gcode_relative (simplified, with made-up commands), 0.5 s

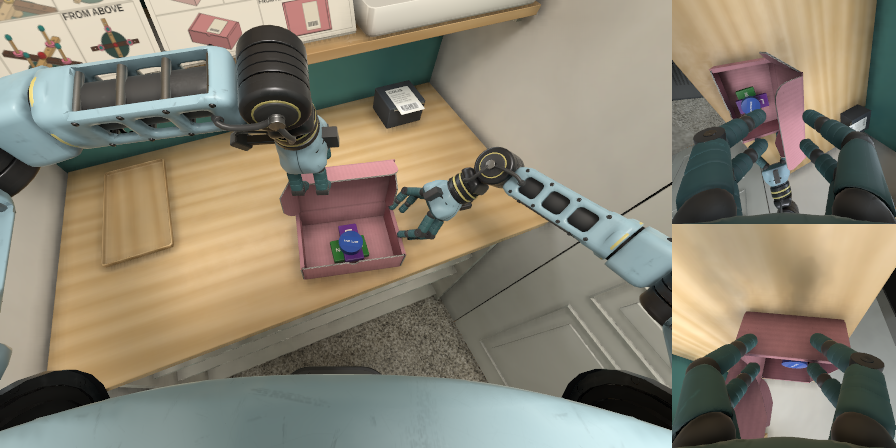R 464 -156 72, -3 63 -77, -98 -17 -10, 54, tips 19 -35 131, 19 35 131, -19 34 130, -19 -36 132. L 443 33 273, 34 -10 -93, 94 0 34, 37, tips 19 27 131, 19 -26 131, -19 -26 131, -19 26 131. Base. Head 0 60. Camera 117 -1 648, 51 0 -86, 0 -100 0

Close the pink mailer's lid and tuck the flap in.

T1 G91 G1 X-0.4 Y1.1 Z-8.5 A-1.0 B5.1 C0.2 S54.8
T1 M100 (middle) 0.0 0.4 0.9
T1 M100 (ring) 0.0 1.1 -0.9
T2 G91 G1 X37.4 Y72.1 Z-28.6 A-8.2 B5.5 C-13.6 S33.8
T2 M100 (thumb) 0.0 -1.0 0.0
T2 M100 (index) 0.0 1.4 0.0
T2 M100 (middle) 0.0 0.9 0.0
T2 M100 (ring) 0.0 -1.5 0.2
